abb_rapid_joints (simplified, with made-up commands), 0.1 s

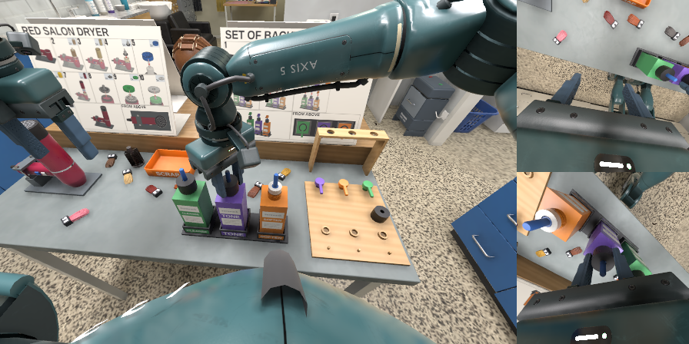R joints 113 -1 -103 92 -67 77 36, 363 88 159, -1 -1 -100, -79 61 0, 36. L joints 123 79 -95 119 -70 110 -133, 331 351 257, 1 0 -100, 6 -100 0, 76. Torso joints 344. Base. Head 5 46. Camera 109 7 465, 69 6 -72, 9 -100 0
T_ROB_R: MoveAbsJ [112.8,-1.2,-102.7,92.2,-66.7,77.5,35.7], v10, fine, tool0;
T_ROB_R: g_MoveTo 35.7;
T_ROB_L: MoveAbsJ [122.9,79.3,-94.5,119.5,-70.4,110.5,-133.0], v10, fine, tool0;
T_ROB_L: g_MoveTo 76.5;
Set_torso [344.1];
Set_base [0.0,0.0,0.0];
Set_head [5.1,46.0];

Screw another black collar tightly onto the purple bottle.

T_ROB_R: MoveAbsJ [117.1,-2.5,-106.9,92.1,-62.7,73.8,64.4], v200, fine, tool0;
T_ROB_R: g_MoveTo 19.8;
T_ROB_L: MoveAbsJ [122.9,79.1,-94.5,119.3,-70.3,110.6,-133.0], v10, fine, tool0;
Set_torso [342.9];
Set_base [-0.1,-0.2,0.0];
